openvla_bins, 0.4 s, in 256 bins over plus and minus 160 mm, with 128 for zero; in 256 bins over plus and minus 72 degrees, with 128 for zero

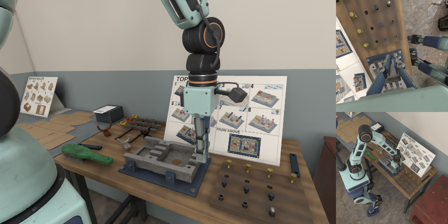R 91 108 447, 7 94 34, -45 33 -83, 11. Base. Camera 360, -6 -94 -34

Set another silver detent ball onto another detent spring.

66 112 182 128 128 128 15 128 128 128
